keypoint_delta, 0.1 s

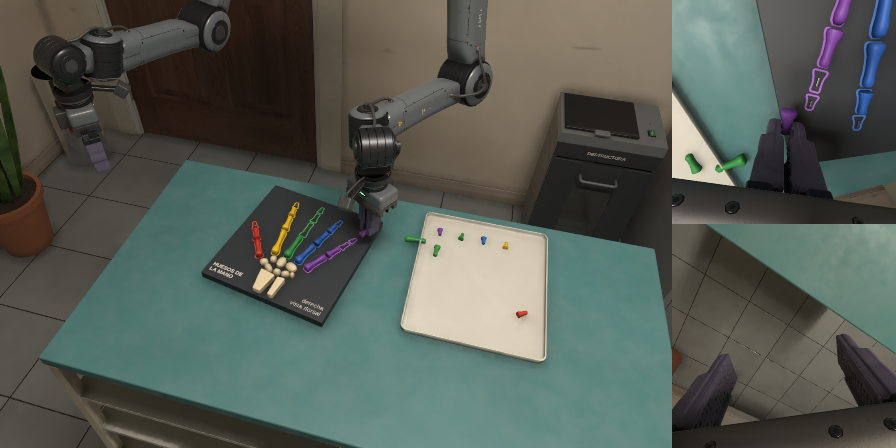R -494 706 897, 0 100 0, 46 0 -89, 94. L 72 820 795, 0 100 0, -68 0 73, 9. Base. Camera 892, 0 72 70, 100 0 0

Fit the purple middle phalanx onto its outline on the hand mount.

R500500500 L466507500508500492494500503
